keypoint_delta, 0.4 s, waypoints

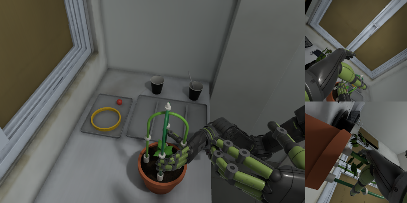R 55 588 399, -99 3 16, -17 -8 -98, 96, tips 0 -18 118, 25 112 119, 2 111 121, -15 114 116, -29 119 90. L 168 285 221, -40 10 91, 92 5 39, 96, tips 15 12 123, 21 -106 124, 4 -106 125, -13 -107 122, -28 -104 102. Base. Camera 781, 3 69 72, 100 -4 0

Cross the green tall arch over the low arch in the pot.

R499508500501503501501502501t500512504i501496502m500496501r499495502l500500500 L500500500500500500500500500 B500500500
